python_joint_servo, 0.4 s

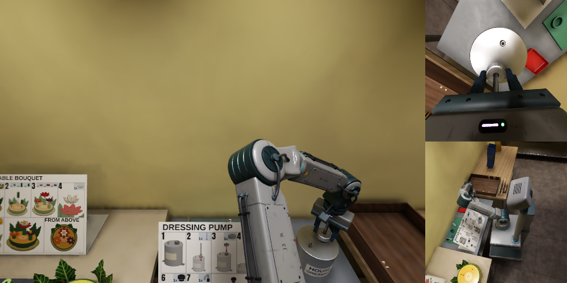R joints -8 52 -66 106 54 61 149, 452 -302 179, 0 0 -100, 76 65 0, 44. Torso joints 535. Base. Camera 14 140 813, 87 -9 -48, -11 -99 0
arm.servo_j([-0.137, 0.899, -1.155, 1.850, 0.951, 1.071, 2.603])
arm.gripper.move(0.044)
torso.move(0.535)
base.move(0.000, 0.000, 0.000)

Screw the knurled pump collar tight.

arm.servo_j([-0.149, 0.920, -1.177, 1.847, 0.972, 1.090, 2.741])
arm.gripper.move(0.058)
